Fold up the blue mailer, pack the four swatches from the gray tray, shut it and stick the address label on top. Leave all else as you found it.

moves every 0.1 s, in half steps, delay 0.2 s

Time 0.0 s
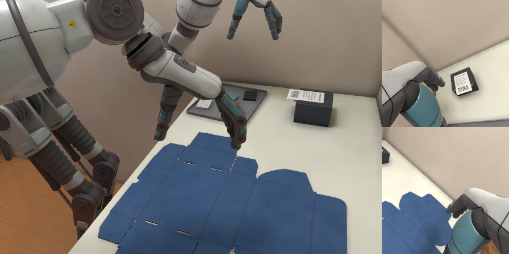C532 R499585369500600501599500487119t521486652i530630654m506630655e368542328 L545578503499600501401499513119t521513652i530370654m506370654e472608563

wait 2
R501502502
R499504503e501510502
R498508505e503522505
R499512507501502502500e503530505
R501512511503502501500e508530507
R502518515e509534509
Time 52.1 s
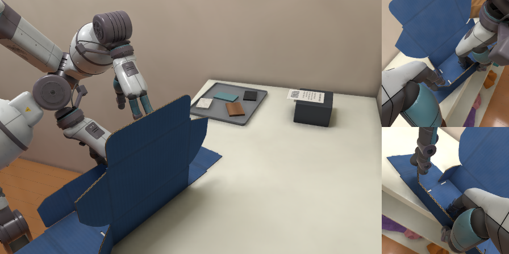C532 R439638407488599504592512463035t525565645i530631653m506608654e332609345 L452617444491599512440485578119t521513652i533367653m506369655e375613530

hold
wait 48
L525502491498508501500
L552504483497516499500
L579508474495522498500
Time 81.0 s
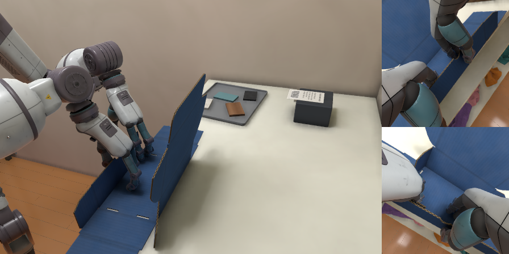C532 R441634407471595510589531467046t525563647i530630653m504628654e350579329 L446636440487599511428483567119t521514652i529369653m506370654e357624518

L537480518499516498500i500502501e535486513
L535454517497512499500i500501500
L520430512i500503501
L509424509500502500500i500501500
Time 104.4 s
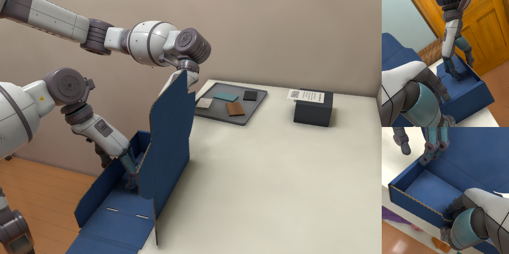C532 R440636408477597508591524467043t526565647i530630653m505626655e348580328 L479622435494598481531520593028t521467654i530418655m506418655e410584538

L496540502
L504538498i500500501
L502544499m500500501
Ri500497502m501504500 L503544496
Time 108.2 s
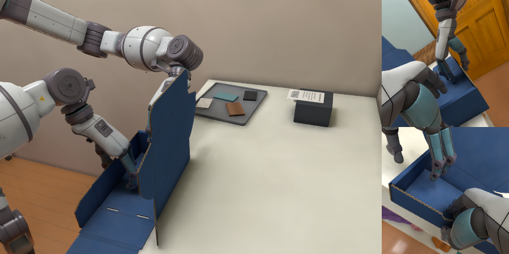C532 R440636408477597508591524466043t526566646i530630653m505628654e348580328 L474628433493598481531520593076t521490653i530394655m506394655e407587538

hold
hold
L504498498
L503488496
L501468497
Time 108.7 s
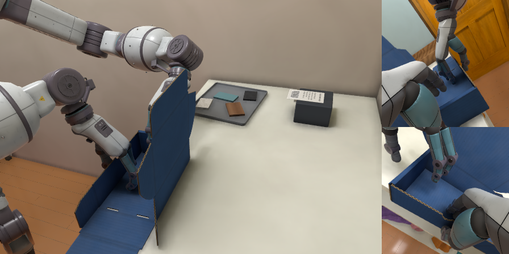C532 R440636408477597508591524466043t526566646i530630653m505628654e348580328 L474628433493598481531520593090t521497653i530387655m506387655e406587538

L500444500
L509432504502506495500
L527440508503516485500
L543452508504522477500
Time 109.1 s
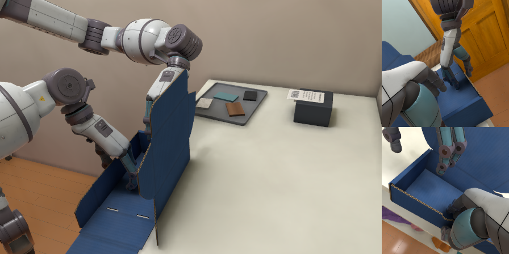C532 R440636408477597508591524466043t526566646i530630653m505628654e348580328 L473618433494598481532520593090t521497653i530387655m506387655e408585539

L550462507504524477500
L550464509505526477500
L549466510505526477500
L547462494504522477500e544450492
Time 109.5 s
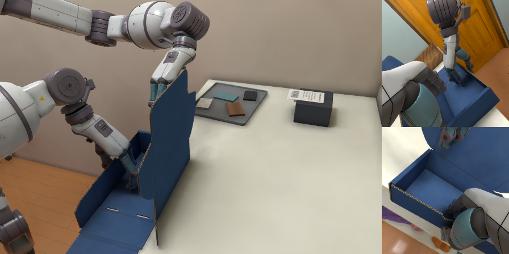C532 R440636408477597508591524466043t526566646i530630653m505628654e348580328 L481609434505598483547513587090t521497653i530387655m506387655e415577538

L543458470504518482500e552444483
L526458451503510489500
L498472446502500495500
L477488458500490500500
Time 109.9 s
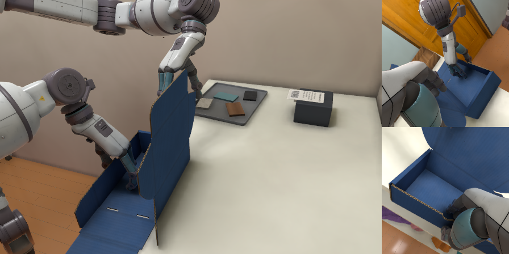C532 R440636408477597508591524466043t525566646i530630653m505628653e348580328 L492598432519597484563501578090t521497653i530387655m506387655e425567536

L475496480500476500500
L480502493498466501500
L480508493498464501500m500499500
L474510482499466498500t502498500
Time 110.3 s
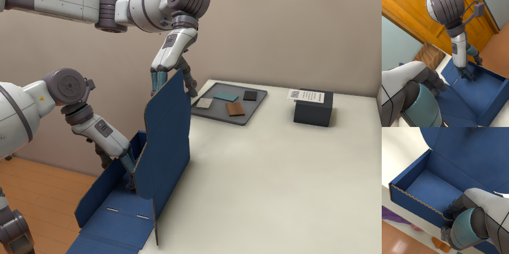C532 R440636408477597508591524466043t525566646i530630653m504627653e348580328 L487595425522597487554499584090t520498653i530387655m506388655e427564535

L465514469497472495500m499498500
L462516460495482491500t504496501
L467518452495494491500m499497500
Rm505504501 L476520452496502493500t503494501m500499500
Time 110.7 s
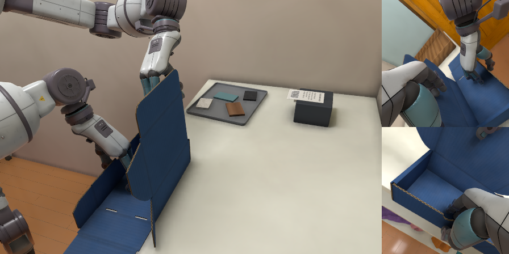C532 R440636407477597507591524466043t525566646i530630653m503627653e348580328 L481596421527596491534499594092t520500653i530387655m506388655e420570538

Rm508503502 L489518456497506495500
Rm508503502 L499514469496506497500t502493501
Rm508501502 L503510485t501493501
Rm507500502 L505506502t501492501
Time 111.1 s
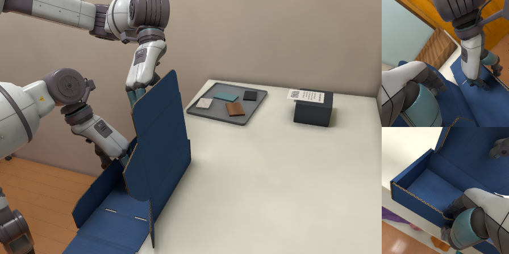C532 R440636407477597507590524465043t526566646i530630653m505628653e348580328 L476599411532594490534499594093t522500653i530387655m506386655e421571537

L511500519499498503500
L517494534501496506500t500494500
L526492547503496510500
L535490547503498510500t499497500
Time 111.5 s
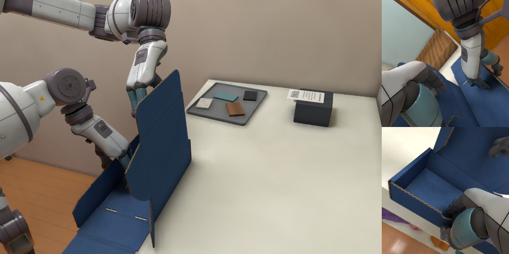C532 R440636407477597507590524464043t527566646i530630653m508628653e348580328 L477599413532594489534500594088t523496654i530387655m506386655e420572537

L535492538503502510500t499499500
L527496524504504507500t499502500
L517500511t499504500
L508504502t499505500
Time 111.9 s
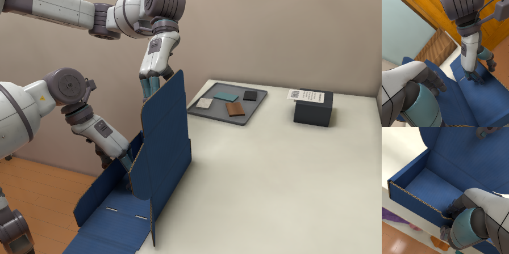C532 R440636407477597507590524464043t527566646i530630653m509628653e348580328 L481596422526596490534500594085t522492654i530387655m506386655e419571539

hold
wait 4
L504506500
hold
hold
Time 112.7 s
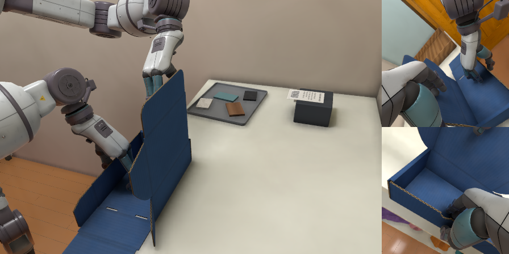C532 R440636407477597507590524464043t527566646i530630653m509628653e348580328 L483596423525596491534500594090t521497654i530387655m506386655e420570538

hold
R495508503 L497502520
R495482503 L491504537
R496444505m494502501e513476495 L481502545
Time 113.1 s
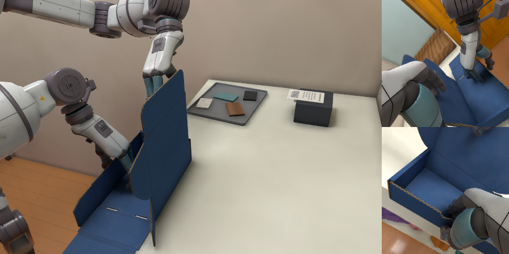C532 R440636407477597507590524464043t527566646i530630653m510628653e348580328 L483596423525596491535499594090t521497654i530387655m506386655e420570538

R495408503m492502499e523438480 L471500543501498502500
R493406488503490501500m494502499e516420459 L465508535500492504500
R492426468503482496500e497436449 L465518524500484509500
R492460448502474492500m501500500 L471526505502474512500
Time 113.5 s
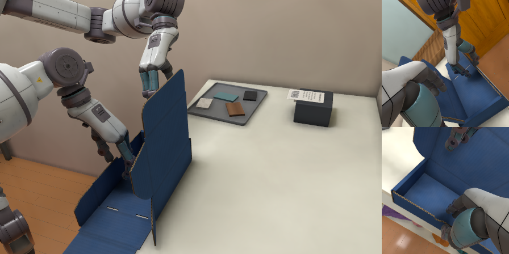C532 R439622407473596509590529466042t526568645i530630653m505630655e351574326 L478596433524597491533500594090t521497654i530387655m506386655e412575542

R494484435501468490500 L476528486502470515500
R494498430502466487500 L478532480502468517500
R494500430502466487500 L478532480502468517500
R494498430502466487500 L479532482502468515500
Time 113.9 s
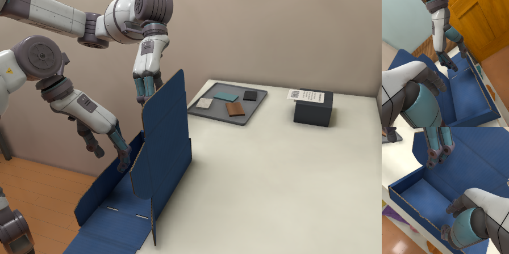C532 R438614395478597504596523486042t526568645i530630653m506630654e346564314 L472602433516599496514502599090t521497654i530387655m506386655e405580544

R494496430502466487500e437488444 L478534478500468516500
R494498430501466486500e437488448 L480542468500468516500
R494500430501468486500e435506456 L485552456501474513500
R493500429502468487500e434512463 L492566445499484507500
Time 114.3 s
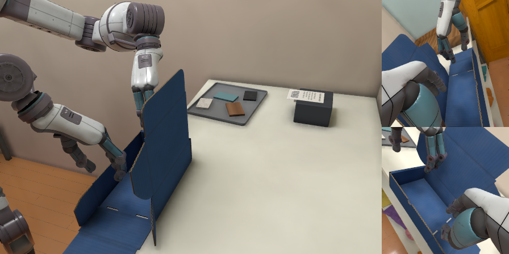C532 R437613380487599501598513512042t526568645i530630653m506630654e333562301 L467609428504600499490501599090t521497654i530387655m506386655e403583544

R494500430502468487500e439502465 L500578443
R498496442502472487500 L506590460
R496502459501480493500 L506600483
R497502479501490497500 L505590497
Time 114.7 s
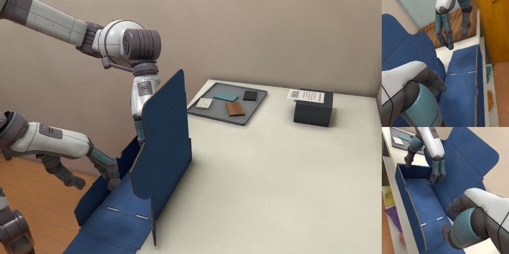C532 R436612365498600500593502535042t526568645i530630653m506630654e320562292 L465624417499600500479500598090t521497654i530387655m506386655e405587538

L504572503
R500502500500500500500 L501548502
L500526500
L496524505t500497500i500501500m500501500
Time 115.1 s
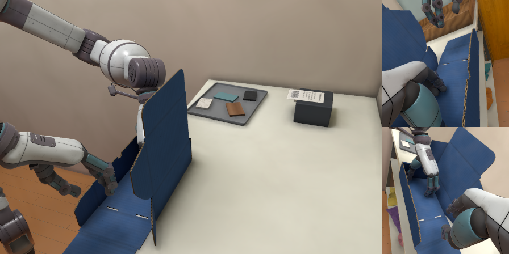C532 R436612362500600500591500542042t526568645i530630653m506630654e315562290 L466640416499600499479501598091t522498653i530387655m506386654e402593536

L490524508t500493500i500504500m500502500
L482524510t501489501i500506501m500504501
L479524512
R503500501 L479524512t502492501i500504500m500503501
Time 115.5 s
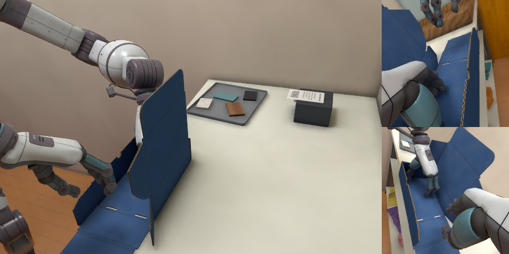C532 R436613361500600500591500542042t526568645i530630653m506630654e315562290 L465640416500600500479500598092t520499653i529387655m506386654e401593536

L484524509
L491526505i500503500
Li500501500
Lt503496500i501500500m501502500
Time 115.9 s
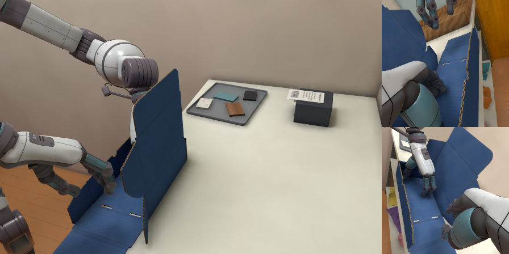C532 R435612362500600500591500542042t526568645i530630653m506630654e315562290 L462640418501600500479500598089t519497653i529390655m505386654e399593538

Lt503497500i500499500
Li500498500
Re497528511 Lt503498501
Re493558524 Lm500501501
Re492572532
Re494570535
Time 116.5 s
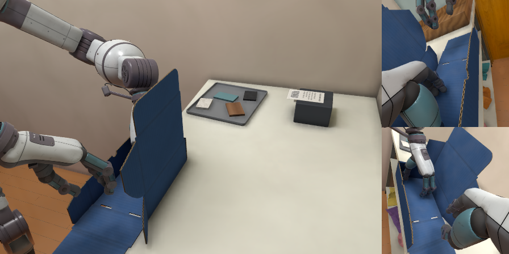C532 R436612362500600500591500542042t526568645i530630653m506630654e315564291 L462640418500600500480500598089t519497653i529390655m506386654e399593538

Re494570540 Lt503499500
Re496566543
Re497564545 Li501498500
Re499562548 L497524504501500502500
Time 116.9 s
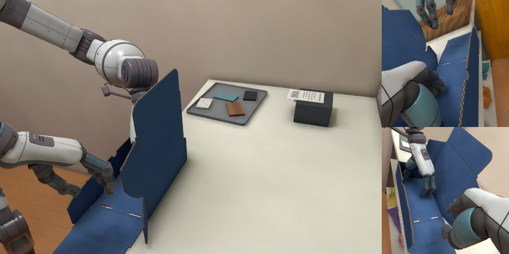C532 R436612362500600501591500542042t526568645i530630653m506630654e313580298 L462640418500600500480500598089t519497653i529390655m505386654e399593538

R502504499e501562552
Re503558555
Re505556559 Li500498500
Re509552561
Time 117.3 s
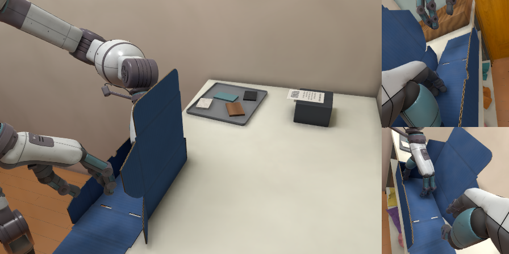C532 R435612362500600501591499542042t526568645i530630653m506630654e313593309 L462640418501600500480500598089t519497653i530389655m506386654e399593538

Re508546560
Re506528540
R504502498
hold
